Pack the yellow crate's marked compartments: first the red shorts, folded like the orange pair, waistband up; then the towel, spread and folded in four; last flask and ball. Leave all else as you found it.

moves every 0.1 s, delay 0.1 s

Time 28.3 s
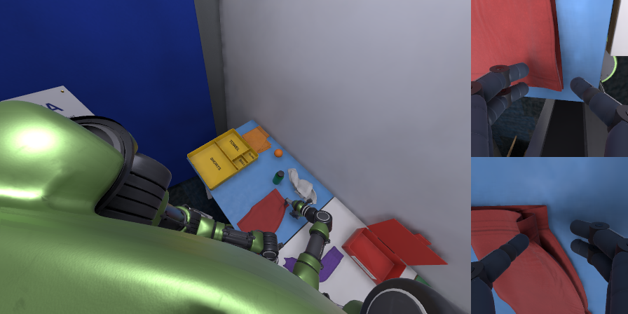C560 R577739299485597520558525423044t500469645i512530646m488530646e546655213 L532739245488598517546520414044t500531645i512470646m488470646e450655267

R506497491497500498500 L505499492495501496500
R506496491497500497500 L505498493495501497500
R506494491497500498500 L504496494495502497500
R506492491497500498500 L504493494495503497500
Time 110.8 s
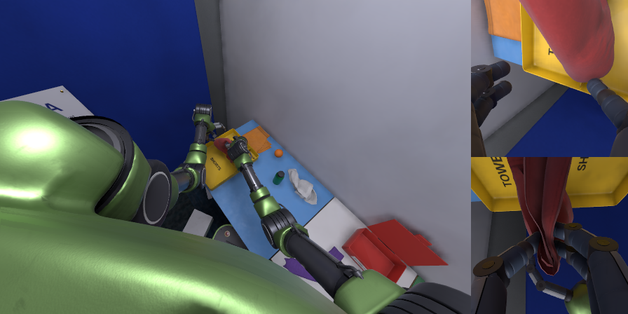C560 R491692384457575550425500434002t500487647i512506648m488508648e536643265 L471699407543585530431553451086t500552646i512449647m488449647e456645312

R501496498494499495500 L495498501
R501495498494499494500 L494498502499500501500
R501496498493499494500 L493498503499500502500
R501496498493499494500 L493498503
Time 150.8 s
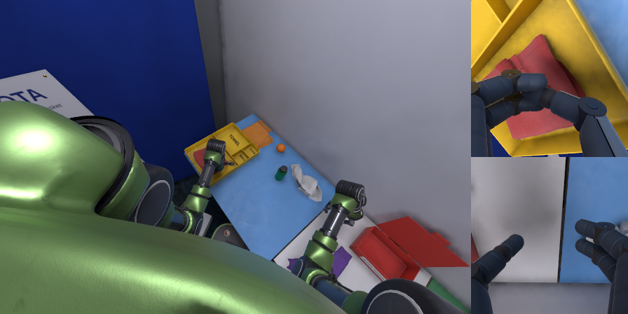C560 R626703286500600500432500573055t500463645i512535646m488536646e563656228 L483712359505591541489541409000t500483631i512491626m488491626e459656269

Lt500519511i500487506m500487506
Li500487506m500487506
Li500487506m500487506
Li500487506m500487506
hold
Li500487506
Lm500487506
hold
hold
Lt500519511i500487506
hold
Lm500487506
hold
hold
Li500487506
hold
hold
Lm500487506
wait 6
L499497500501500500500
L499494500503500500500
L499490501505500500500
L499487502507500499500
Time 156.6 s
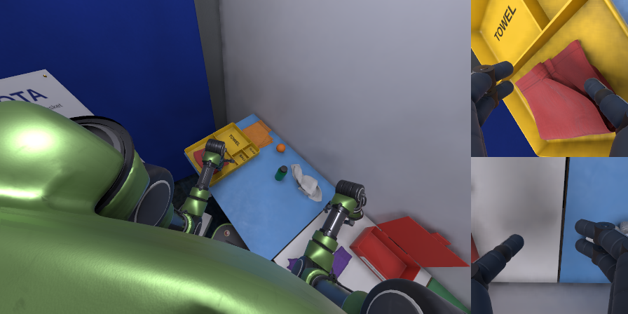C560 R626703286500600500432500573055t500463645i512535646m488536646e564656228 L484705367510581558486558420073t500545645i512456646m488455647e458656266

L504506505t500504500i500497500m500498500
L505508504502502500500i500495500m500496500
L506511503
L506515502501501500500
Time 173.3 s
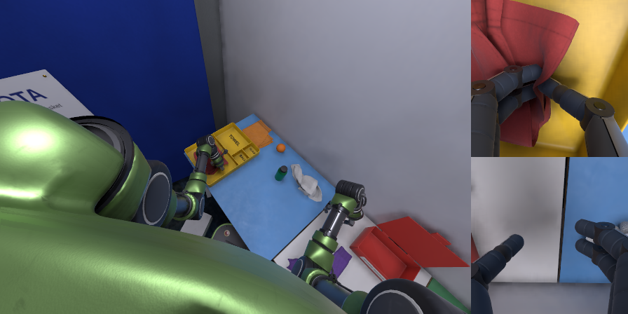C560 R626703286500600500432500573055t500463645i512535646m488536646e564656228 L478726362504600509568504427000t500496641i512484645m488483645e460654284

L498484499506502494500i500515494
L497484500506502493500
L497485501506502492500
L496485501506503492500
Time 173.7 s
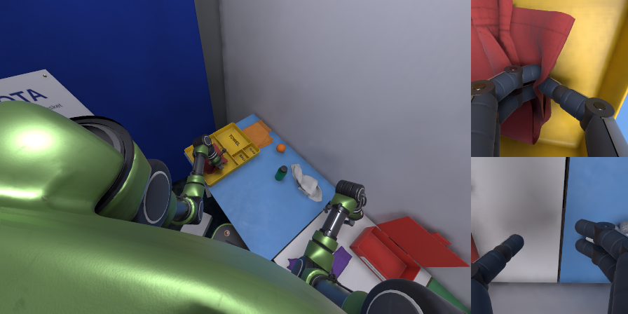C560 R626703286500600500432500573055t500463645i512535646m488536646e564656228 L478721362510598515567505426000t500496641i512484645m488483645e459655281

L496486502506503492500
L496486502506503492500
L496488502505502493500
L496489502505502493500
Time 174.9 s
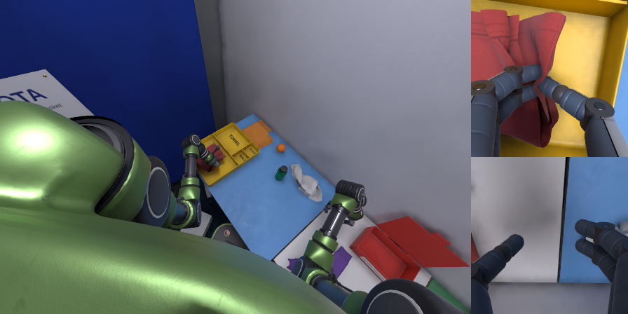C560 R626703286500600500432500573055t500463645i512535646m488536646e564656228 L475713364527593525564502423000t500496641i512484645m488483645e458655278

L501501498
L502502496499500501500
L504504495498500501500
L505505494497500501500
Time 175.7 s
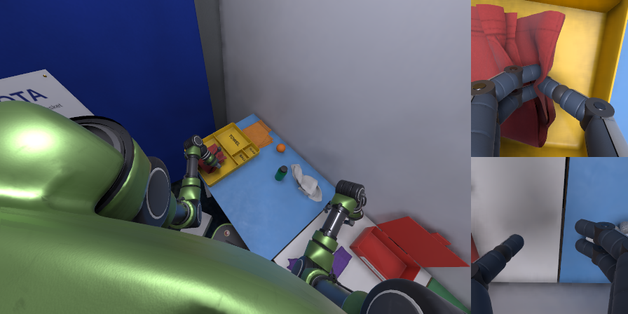C560 R626703286500600500432500573055t500463645i512535646m488536646e564656228 L477716362527594521564499423000t500496641i512484645m488483645e458655278

L506509493495499501500
L506510493495499502500
L506512493494498502500
L506512494494498502500
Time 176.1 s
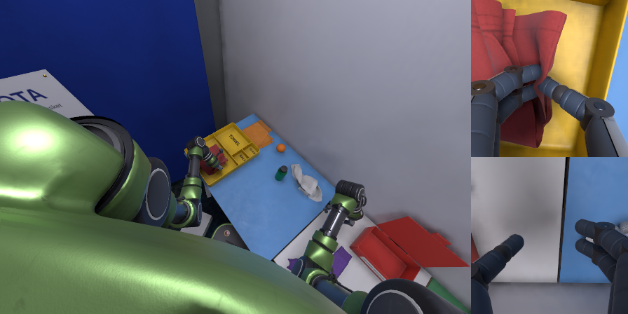C560 R626703286500600500432500573055t500463645i512535646m488536646e564656228 L479719360525595516564496424000t500496641i512484645m488483645e459655279

L505512496494498503500
L503510497494498504500
L501509499495498505500
L500508500496499505500
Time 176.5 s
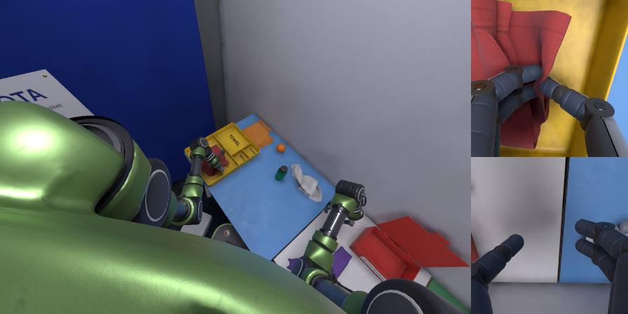C560 R626703286500600500432500573055t500463645i512535646m488536646e564656228 L481723359522597510566493425000t500496641i512484645m488483645e459655281

L500507501497499505500
L499506502498499505500
L498505502498499505500
L498504502498499504500
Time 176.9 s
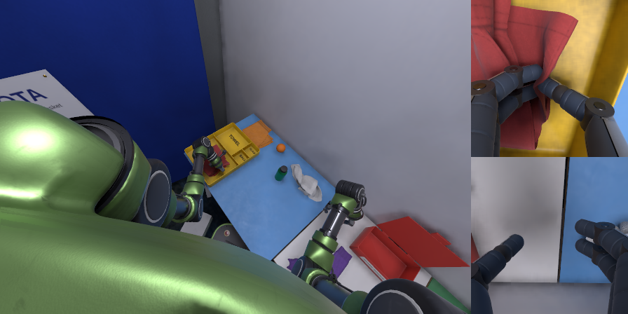C560 R626703286500600500432500573055t500463645i512535646m488536646e564656228 L480726359516598507568494426000t500496641i512484645m488483645e459655283

hold
hold
L499500500500500501500
hold
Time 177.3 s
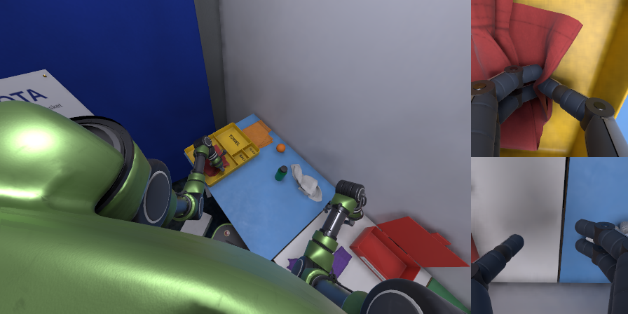C560 R626703286500600500432500573055t500463645i512535646m488536646e563656228 L480727360513599505568495427000t500496641i512484645m488483645e459654285

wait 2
Lt500490494i500513495m500511496
L500499499t500506500i500504498m500503499
Lt500522504i500494501m500494501
Lt500527504i500490501m500491501
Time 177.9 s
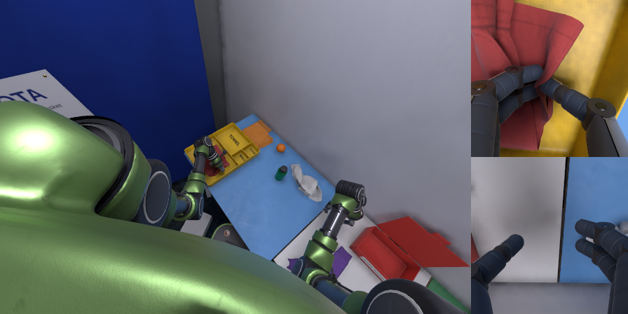C560 R626703286500600500432500573055t500463645i512535646m488536646e564656228 L480727360513599506568495427000t500500641i512485645m488484645e459654285

Lt500528503i500489502m500490502
Lt500514501m500494501
Lt500505501
Lt500499500i500499500
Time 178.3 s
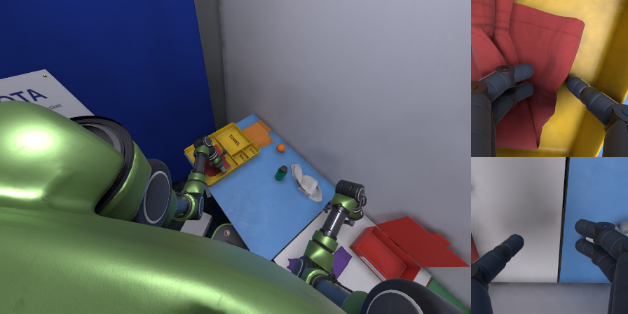C560 R626703286500600500432500573055t500463645i512535646m488536646e564656228 L480727360513599506568495427036t500528646i512474647m488475646e459654285

L500500499m500498501
Lm500498501
L500499498m500498501
L500499498
L500499498m500498500
L501499498
hold
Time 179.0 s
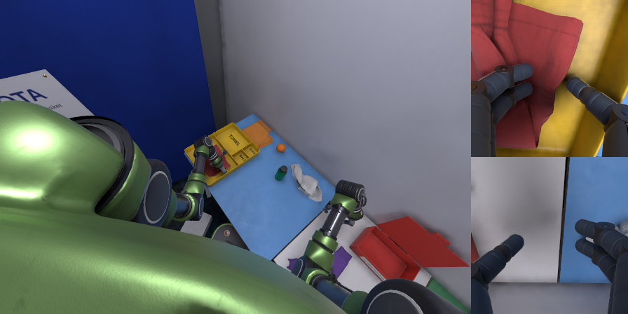C560 R626703286500600500432500573055t500463645i512535646m488536646e563656228 L480726359513599506568495427036t500527645i512474647m488474647e459655284

L501499498
L500497498
L500494498501500499500
L501490498502500499500m500501500
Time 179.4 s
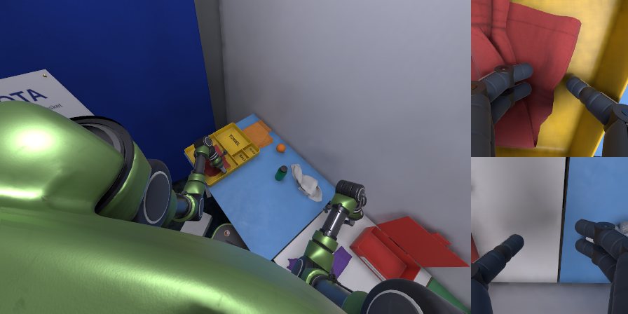C560 R626703286500600500432500573055t500463645i512535646m488536646e564656228 L480726359513599506568495427036t500527645i512474647m488473647e459655284

L502486497503500499500
L502484497503500498500
L502481498504500498500
L503480499504501498500
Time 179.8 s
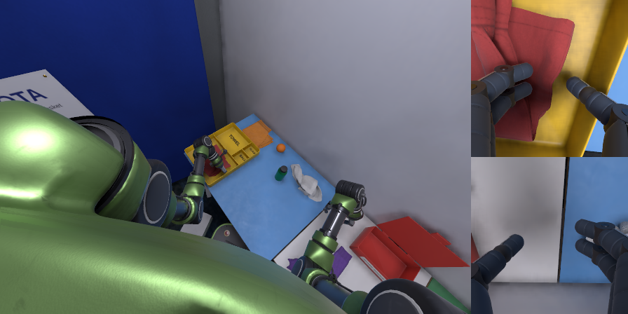C560 R626703286500600500432500573055t500463645i512535646m488536646e564656228 L481722358514599508568497427036t500527645i512474647m488474647e459655282

L503479500505501498500
L504479501505501498500
L504479501505501497500
L505480501504501497500
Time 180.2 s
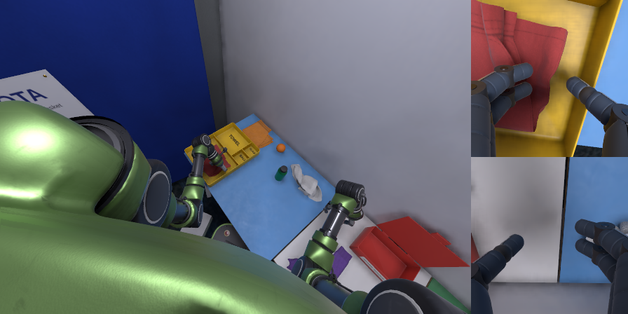C560 R626703286500600500432500573055t500463645i512535646m488536646e564656228 L482716359516598513567499426036t500527645i512474647m488474647e459655279

L505481501504501497500
L505483502504501498500
L505486502503501498500
L504489501502501499500
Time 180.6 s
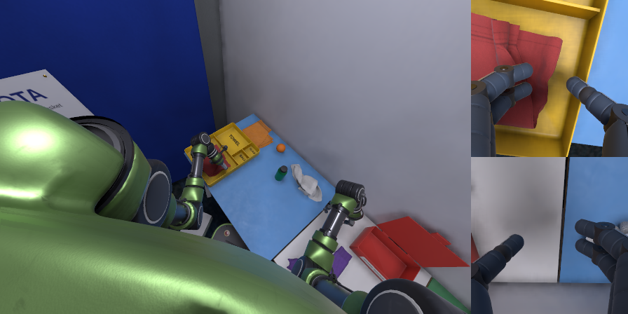C560 R626703286500600500432500573055t500463645i512535646m488536646e564656228 L484710360519597517567500425036t500527645i512474647m488474647e459656277

hold
hold
hold
hold
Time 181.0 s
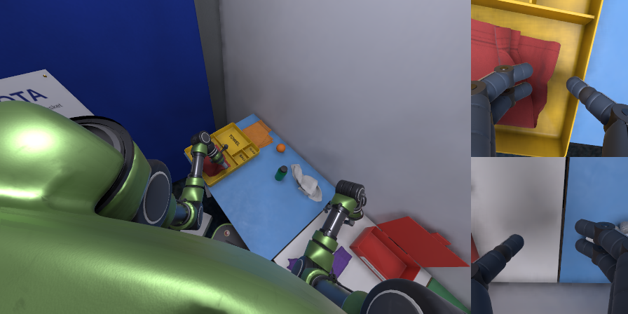C560 R626703286500600500432500573055t500463645i512535646m488536646e564656228 L485708360520596518566501425036t500527645i512474647m488474647e459656277

R500499498 L505497496502502499500t500504500i500496500m500496500
R500499497 L510494493503503499500t500506500i500494500m500494500
R501499496501500500500 L516491490504505498500m500495500
R501499495502500501500 L519489487504505498500
R502498495 L522488485505506498500
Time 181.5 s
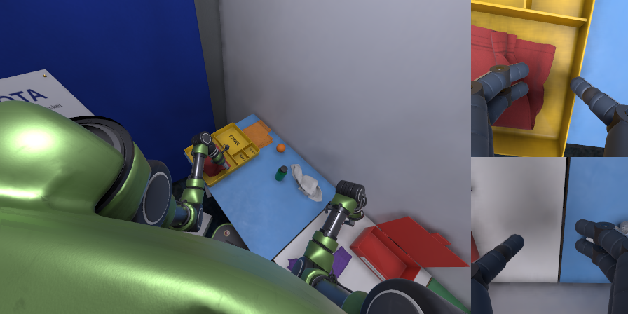C560 R626703285500600500431500573055t500463645i512535646m488536646e563656228 L487707359521596520564502423046t500532645i512469647m488469647e459656275

R502498495502501501500 L524487484505506498500
R502498495502501500500 L526487483506507498500
R502498494503501500500 L528487482506508498500
R502498494503500500500 L530488481506509497500
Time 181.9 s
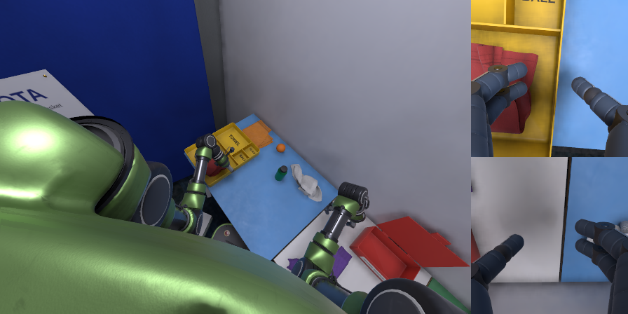C560 R627703284499600502432498573055t500463645i512535646m488536646e563656227 L495703354524594524559505419047t500533645i512468647m488468647e459656270

R502497494503500500500 L531490480506509497500
R502497493503500500500 L533493479507509498500
R502497493503501500500 L535496478507509499500
R502498493503501501500 L537498476508509500500
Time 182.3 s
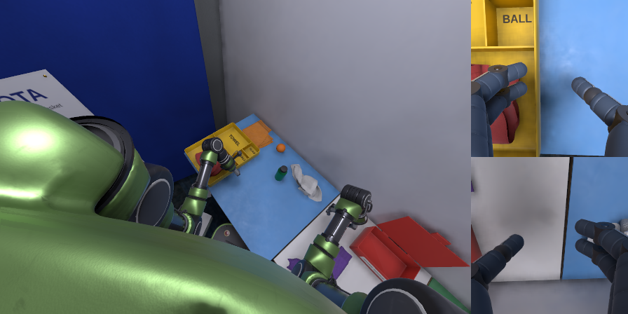C560 R627702282499600506432495573055t500463645i512535646m488536646e562656226 L505700349529592528551510415048t500533645i512468647m488468647e458656265

R503498493503501501500 L538499475508510501500
R503497493503500501500 L540499474508510502500
R503497492503500500500 L541499474508510502500
R503497492504500500500 L542500473508510502500
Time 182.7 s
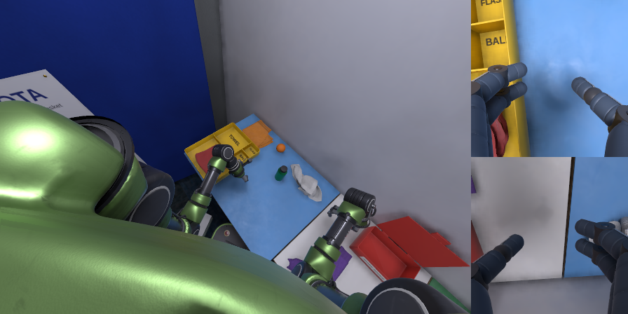C560 R626700274498600509434492575055t500463645i512535646m488536646e557654219 L515698337531590532541518410048t500533645i512468647m488468647e453654258

R503498492504501500500 L543500472509510502500
R502497492504501501500 L543499472509511502500
R503497492504501500500 L544499472509511502500
R503497492 L545499472509511502500
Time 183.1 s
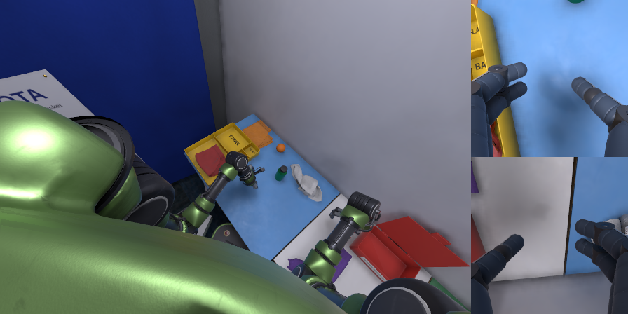C560 R627699272498599513435489575055t500463645i512535646m488536646e556654217 L529698329532587537530527409048t500533645i512468647m488468647e451654258

R503497492503500500500 L546500473509511502500
R503497492503500501500 L546500473509511502500
R503497492504500501500 L545500474509511502500
R503498492504501501500 L545499474509511502500
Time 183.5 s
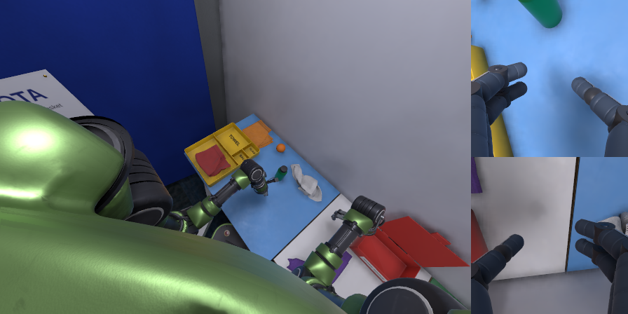C560 R628698270498599516435486575055t500463645i512535646m488536646e554654216 L543698320534584541518537409048t500533645i512468647m488468647e452654262

R503498492504501500500 L545500475509511503500
R502497492504501500500 L546500476508510503500
R502497492504500500500 L546503477508509504500
R502497492504500501500 L546505477508508505500
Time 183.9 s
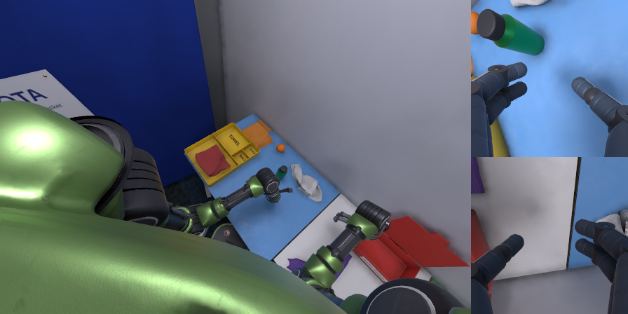C560 R629698267497598521436482574055t500463645i512535646m488536646e553654215 L557698313537581546507547412048t500533645i512468647m488468647e458654266

R503497492 L546508477508507505500
R502497492503501501500 L545510478508507505500
R502497492503501500500 L544513480508507505500
R502497493503501500500 L542514482508507504500
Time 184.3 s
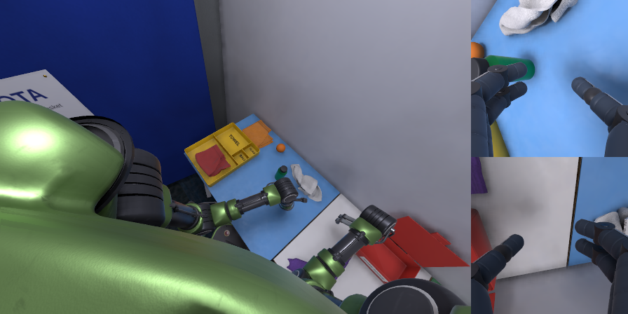C560 R630697265496597524436479574055t500463645i512535646m488536646e551654215 L572700306536579550497554416048t500533645i512468647m488468647e469653269

R502497493503500500500 L540515484507507504500
R502498494503500500500 L537515487507506504500
R502498494503500500500 L535515491507506504500
R501498494503501500500 L533515494506505504500
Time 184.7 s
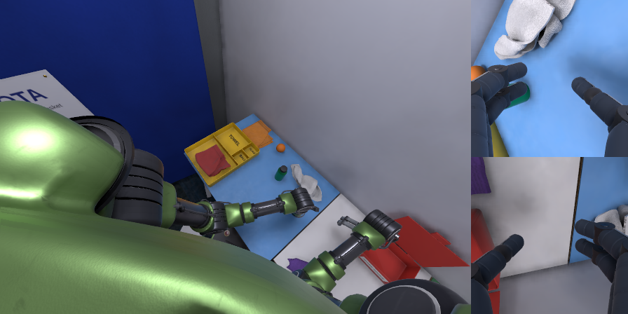C560 R631697263496596528436477573055t500463645i512535646m488536646e550654214 L585705301536576554488561422048t500533645i512468647m488468647e482651270

R501497494503501501500 L531515497505505504500
R501497494 L529515499504504503500
R501497495503500500500 L526516501503503503500
R501498495 L524516502503503502500
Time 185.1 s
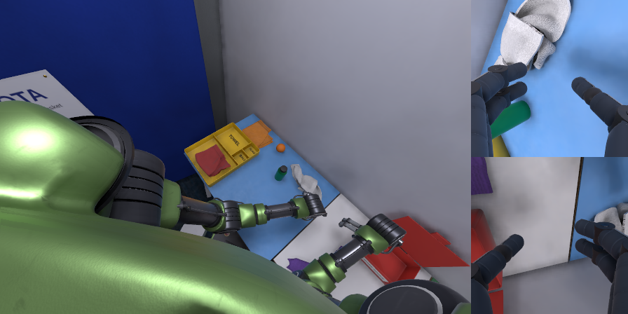C560 R631696262496595530437474573055t500463645i512535646m488536646e549654214 L595710300536574557482565426048t500533645i512468647m488468647e493646270

R501498495502500500500 L522516504502502502500
L520515504502502502500
R500498496502501500500 L517513504502502502500
L512509503
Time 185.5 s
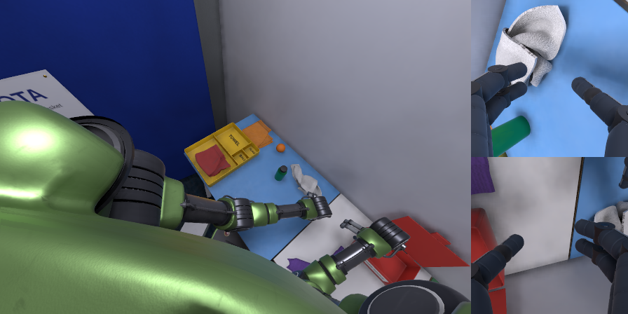C560 R632696260496594533437472573055t500463645i512535646m488536646e548654214 L603716301535573558478567429048t500533645i512468647m488468647e504641271

R499499498501500500500
hold
hold
hold
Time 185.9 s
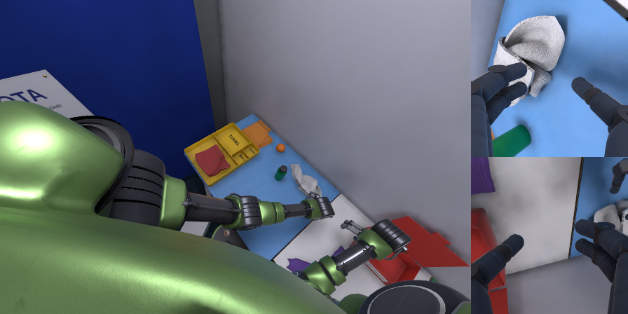C560 R632696260496594534437471572055t500463645i512535646m488536646e548654214 L606718301535573559476568430048t500533645i512468647m488468647e509637271

hold
L500500502t500498500i500502500m500502500
L501501505t500490498i500507498m500508498
L502501509t500498500i500502500m500502500
L503502512t500490498i500508499m500508499
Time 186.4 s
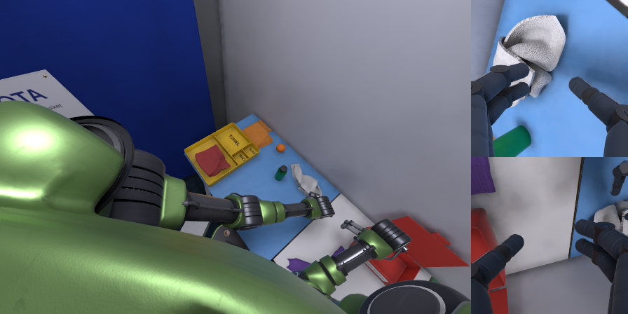C560 R632696260496594534437471572055t500463645i512535646m488536646e548654214 L606719302535573559476567430038t500528645i512472646m488472646e510637272

L503502514t500502501i500500501m500499501
L503502515t500502501
L503502516
L503501517m500499500
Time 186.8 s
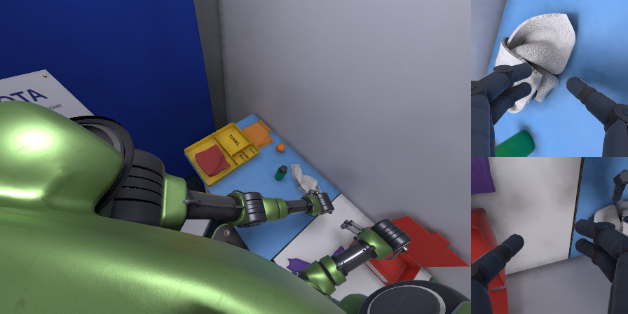C560 R632696260496594534437471572055t500463645i512535646m488536646e548654214 L608719307535573559476567430038t500528645i512473647m488473647e513635274

L502501516
L502501516
L502500516
L501500515
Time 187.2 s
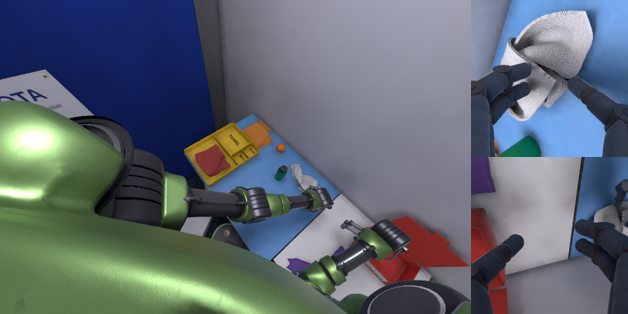C560 R632696260496594534437471572055t500463645i512535646m488536646e548654214 L609720312535573559476567430039t500528645i512473647m488472647e516632276

L501499513
L500500511
hold
hold
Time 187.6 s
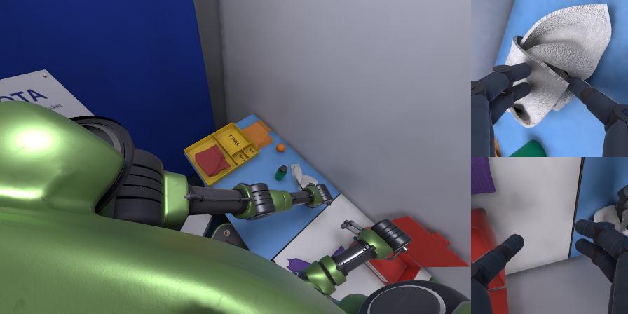C560 R632696260496594534437471572055t500463645i512535646m488536646e548654214 L610720316535573559476567430039t500528645i512473647m488472647e519629279

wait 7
Lt500495500i500505500m500505500
hold
Lt500495500i500505500m500505500
Lt500495500i500505500m500505500
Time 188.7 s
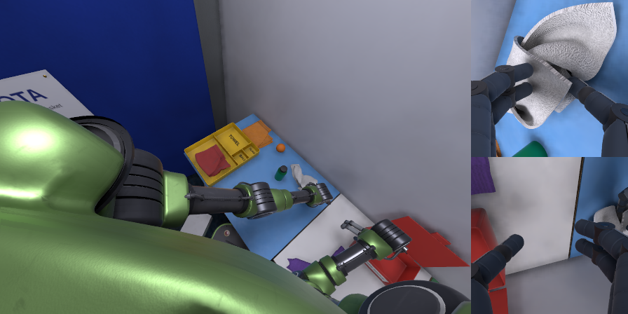C560 R632696260496594534437471572055t500463645i512535646m488536646e548654214 L610720317535573559476567430032t500525646i512476647m488476647e519628279

Lt500495500i500505500m500505500
Lt500495500i500505500m500505500
Lt500495500i500505500m500505500
Lt500495500i500505500m500505500
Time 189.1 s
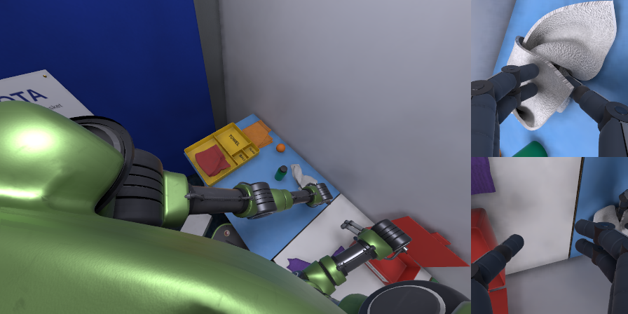C560 R632696260496594534437471572055t500463645i512535646m488536646e548654214 L610720317535573559476567430021t500520646i512481647m488481647e519628279

Lt500495500i500505500m500505500
Lt500495500i500505500m500505500
Lt500495500i500506500m500506500
Lt500494500i500506500m500506500
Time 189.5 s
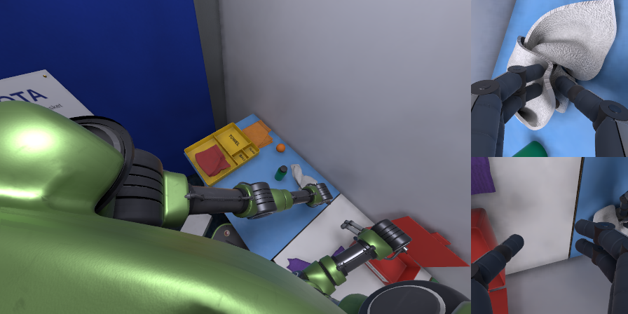C560 R632696260496594534437471572055t500463645i512535646m488536646e548654214 L610720317535573559476567430011t500514646i512487647m488486647e519628279

Lt500494499i500506499m500507499
Lt500493499i500507499m500508499
Lt500498499i500507499m500508499
Li500507499m500503499
Li500508498m500503498
Lt500492497i500506498m500508497
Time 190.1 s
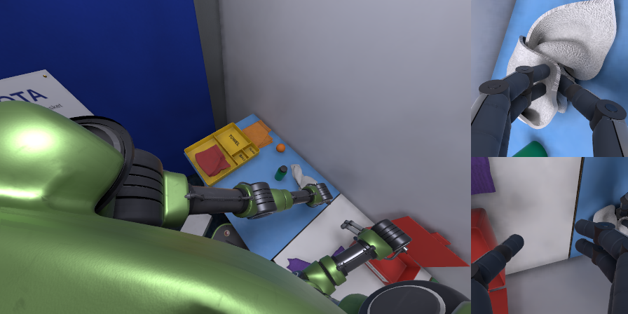C560 R632696260496594534437471572055t500463645i512535646m488536646e548654214 L610720317535573559476567430005t500514647i512493648m488490648e519628279

Lt500483492i500511494m500515494
Lt500475487i500517490m500521490
Lt500473485i500520489m500522489
hold
Lt500474486i500519490
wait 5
L498494501500501500500
L498489502501502500500
L497484504501503500500
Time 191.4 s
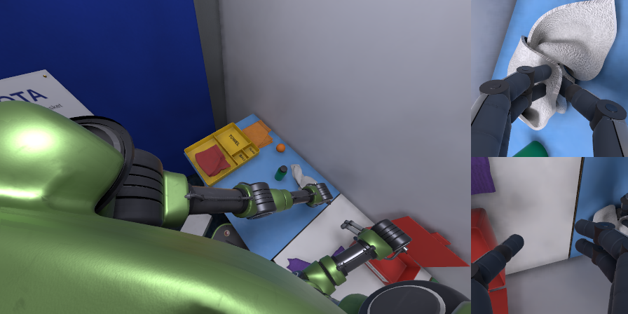C560 R632696260496594534437471572055t500463645i512535646m488536646e548654214 L610720317535573559476567430002t500512646i512494647m488491648e519628279

L497480505501504499500
L497477507502504499500
L497475508502505499500
L495474509502505500500
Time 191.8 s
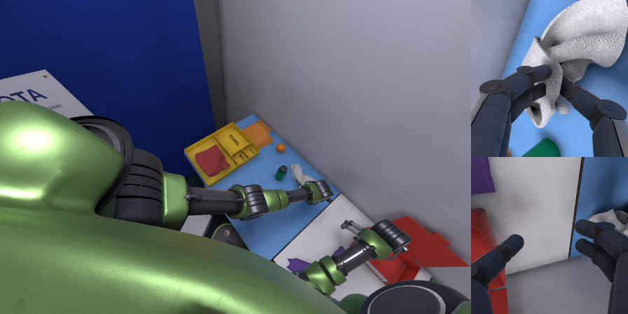C560 R632696260496594534437471572055t500463645i512535646m488536646e548654214 L609714319538572558474568432002t500512646i512494647m488492648e514633279

L494472509502506500500
L492472510503506499500
L492471511503507498500
L491471511503507498500
